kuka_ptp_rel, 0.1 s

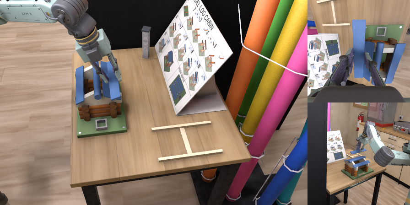R joints -89 103 63 125 -105 -87 56, 623 131 186, 34 -4 -94, -93 11 -34, 29. Torso joints 619. Base. Camera 536 -541 773, 22 65 -73, 96 -29 3

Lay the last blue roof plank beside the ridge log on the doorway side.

PTP_REL {A1 -4.33, A2 -2.13, A3 -1.66, A4 1.90, A5 -0.74, A6 -0.38, A7 2.46}
GRIP(0.1)
SET_torso({t1 -0.9})
